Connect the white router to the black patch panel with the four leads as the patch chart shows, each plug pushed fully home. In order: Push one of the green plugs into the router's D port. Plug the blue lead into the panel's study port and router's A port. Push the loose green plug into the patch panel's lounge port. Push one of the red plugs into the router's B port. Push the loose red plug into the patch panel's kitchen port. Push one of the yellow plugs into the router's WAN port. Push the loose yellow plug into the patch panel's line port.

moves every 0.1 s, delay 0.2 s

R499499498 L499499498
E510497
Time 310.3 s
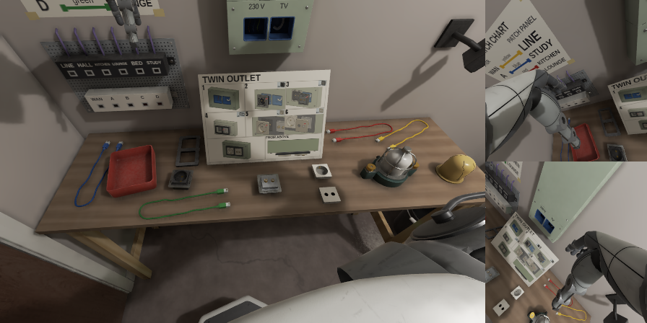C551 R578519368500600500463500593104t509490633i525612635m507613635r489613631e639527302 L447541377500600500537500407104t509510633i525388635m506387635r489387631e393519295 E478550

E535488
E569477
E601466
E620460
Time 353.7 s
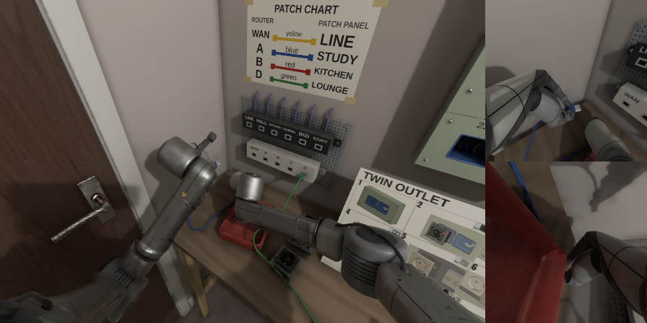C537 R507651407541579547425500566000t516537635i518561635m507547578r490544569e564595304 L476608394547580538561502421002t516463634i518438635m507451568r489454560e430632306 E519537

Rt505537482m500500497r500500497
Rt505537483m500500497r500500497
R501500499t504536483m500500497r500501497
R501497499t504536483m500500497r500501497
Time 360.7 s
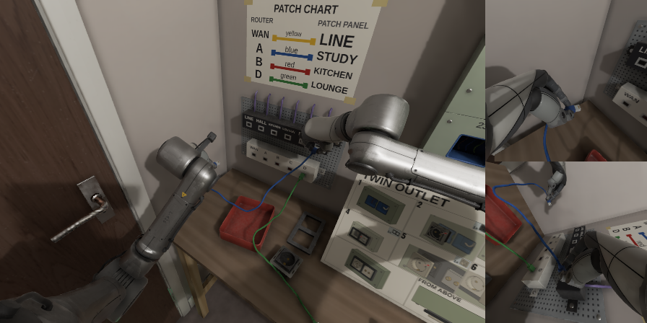C537 R555584381525582552417491555001t516538634i518561635m507548567r489547560e629561287 L476608394547580538561502421002t516463634i518438635m507451568r489454560e430632306 E519537

R499500497t505536483
Rt505534484i506466482
Rt504526489i505473487m500501499
Rt503518494i503481492
Rt503517495i503482493
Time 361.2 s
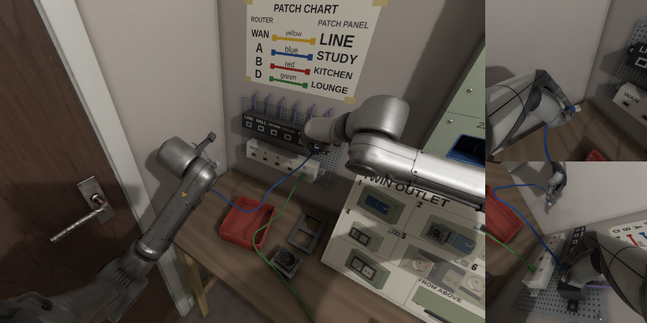C537 R555584381525582552417491555001t516538634i518561635m507548567r489547560e629561286 L476608394547580538561502421002t516463634i518438635m507451568r489454560e430632306 E519537

hold
Rt503518494m500500501
hold
hold
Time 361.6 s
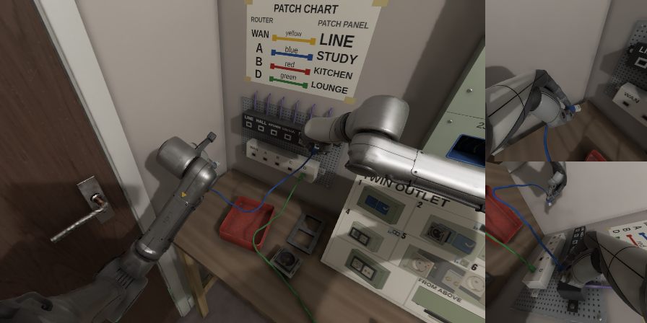C537 R555584381525582552417491555002t516537635i519562636m507549567r489547560e629561286 L476608394547580538561502421002t516463634i518438635m507451568r489454560e430632306 E519537

hold
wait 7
R500498498500501501500
R501497498501501501500
R501497498501501501500
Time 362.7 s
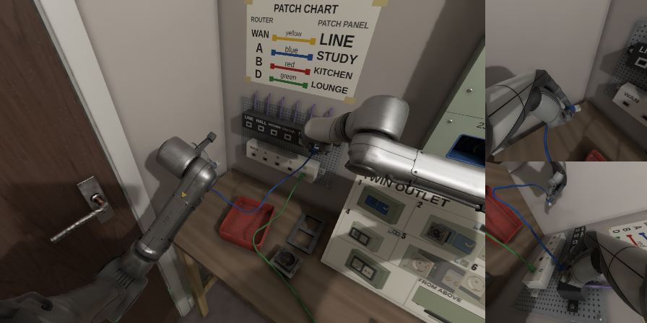C537 R555584381525582552417491555002t516537635i519562636m507549567r489547560e629561286 L476608394547580538561502421002t516463634i518438635m507451568r489454560e430632306 E519537

R501498499501501501500
Rt505518494
Rt505518494
R500499498t505517494
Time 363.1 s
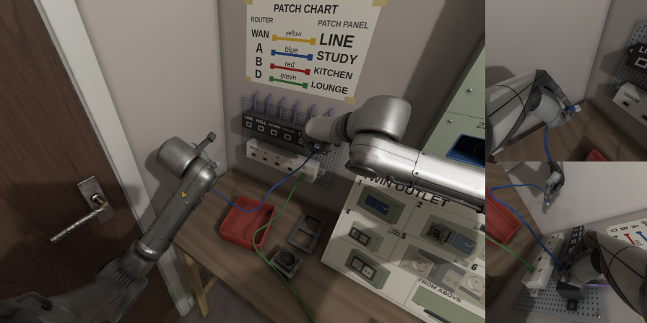C537 R555584381525582552418489556002t516537635i519562636m507549567r489547560e629562286 L476608394547580538561502421002t516463634i518438635m507451568r489454560e430632306 E519537

Rt505517494
Rt505517494
Rt505518494
Rt505518495
Rt505518495
R501499500t506518494
Rt506518494
R501499501t506518494
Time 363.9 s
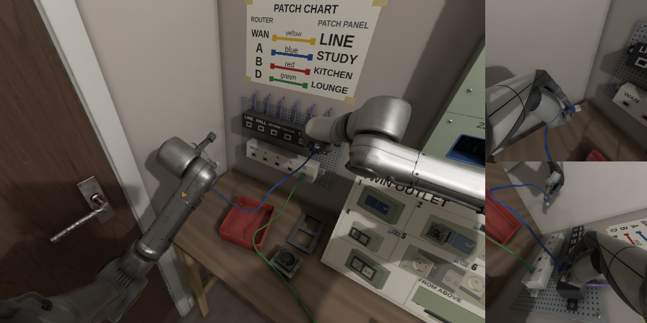C537 R555584381525582552418489556002t516537635i519562636m507549567r489547560e629562286 L476608394547580538561502421002t516463634i518438635m507451568r489454560e430632306 E519537

R501499501t506517494
R502499501t506517494
R502499502t506521492i502479491
Rt507525491i503475489m500499500
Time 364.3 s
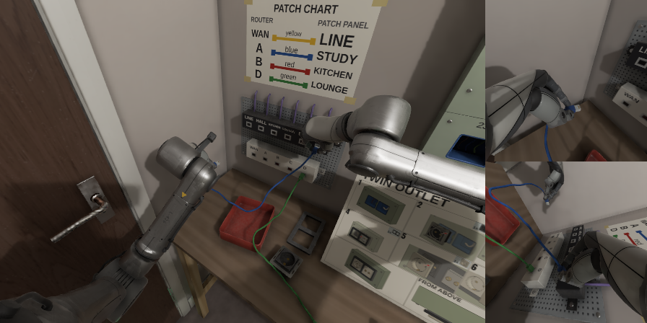C537 R555584381525582552418489556002t516537635i519562636m507549567r489547560e629562286 L476608394547580538561502421002t516463634i518438635m507451568r489454560e430632306 E519537

Rt507528489i504472487
Rt507531487i506470485
Rt508535484i507467482
R500499499t508536483i506465481
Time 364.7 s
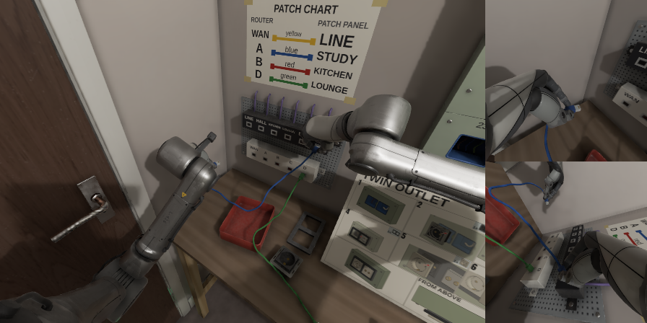C537 R555584382525582552418489556001t516537635i518561635m507549567r489547560e629562286 L476608394547580538561502421002t516463634i518438635m507451568r489454560e430632306 E519537

Rt508536483
R501499501t508535484i507467482
Rt507528489i505473487
R501499501t508531487i506470485
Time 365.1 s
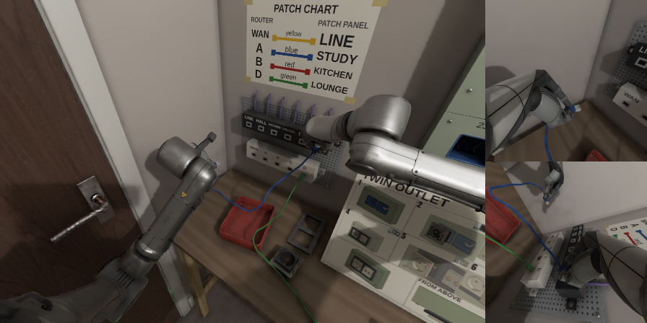C537 R555584382525582552418489556001t516538635i518561635m507548567r489547560e629562286 L476608394547580538561502421002t516463634i518438635m507451568r489454560e430632306 E519537

R502500501t508534484i507467482
R502499502t508536483i507466481
R502499500t508536483
R501500500t508536483
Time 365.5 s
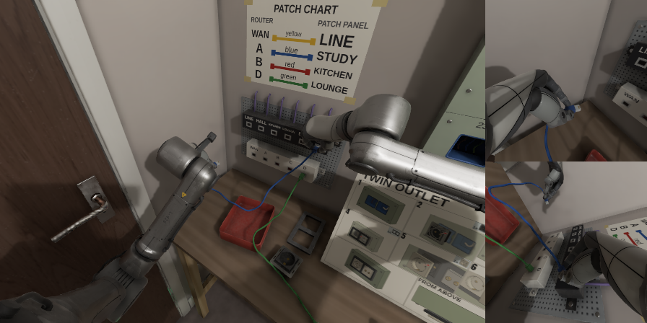C537 R556584382525582552418489556001t516538635i517561635m507548567r489547560e629562287 L476608394547580538561502421002t516463634i518438635m507451568r489454560e430632306 E519537

Rt508536483
R502500500
R502500501
hold
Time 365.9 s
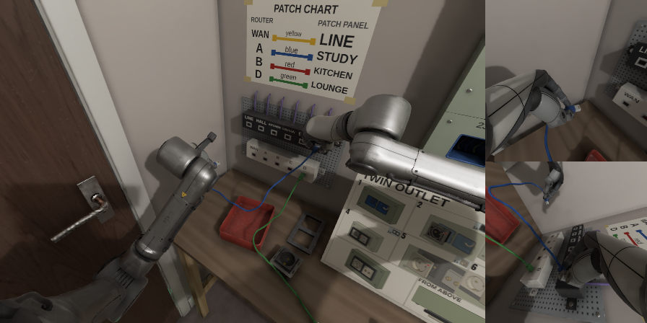C537 R556584382525582552418489556001t516538634i518561635m507548567r489547560e629562286 L476608394547580538561502421002t516463634i518438635m507451568r489454560e430632306 E519537

R503499502
hold
R503500502499501500500
R503500502
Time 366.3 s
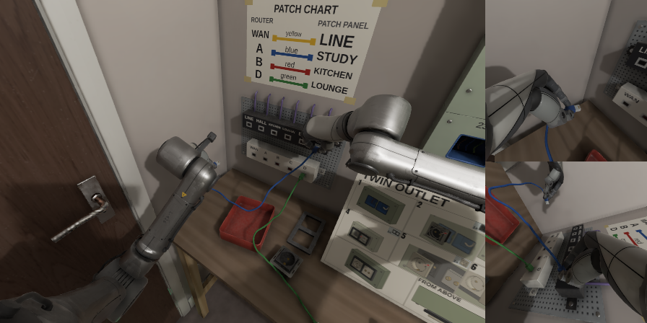C537 R556584382525582552418489556001t516538634i518561635m507548567r489547560e629562287 L476608394547580538561502421002t516463634i518438635m507451568r489454560e430632306 E519537

hold
Lt504486496
R502499500500500500500
hold
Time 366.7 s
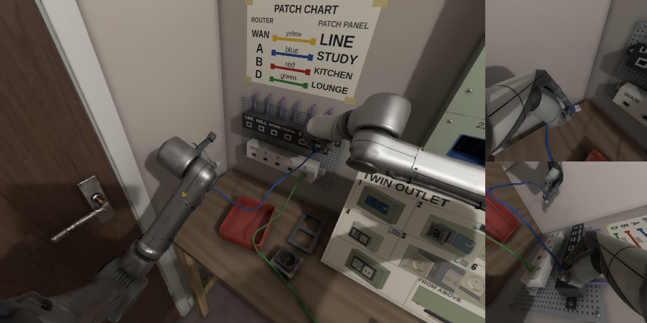C537 R556584383525582551418490557001t516538634i518561635m507548567r489547560e629561287 L476608394547580538561502421002t516463634i518438635m507451568r489454560e430632306 E519537

R502499501
R501500500
R501499499
Lt504485495
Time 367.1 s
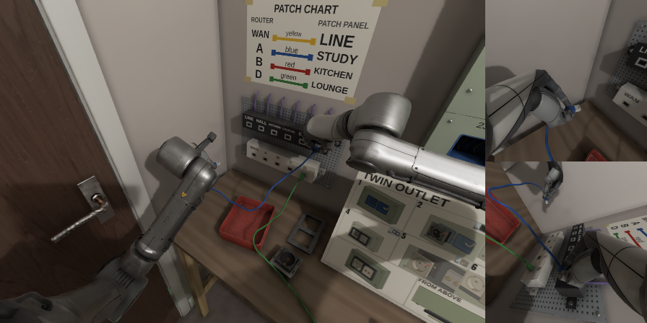C537 R556584383525583551418490557001t516538634i518561635m507548567r489547560e629561287 L476608394547580538561502421002t516463634i518438635m507451568r489454560e430632306 E519537

R501498499
R501499498
R502499499500500500500
R502498499t508534485i507467482
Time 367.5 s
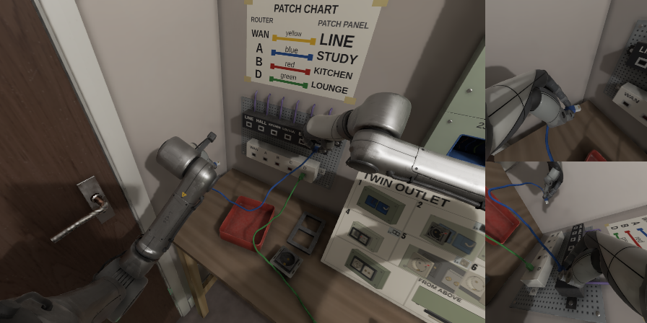C537 R556584382525583551418490557001t516538634i518561635m507548567r489547560e629561287 L476608394547580538561502421002t516463634i518438635m507451568r489454560e430632306 E519537

R502498500t508534485
R503498500t508535483i507465480
Rt508536483 Lt504485495
R503499500i507465481 Lt504485495
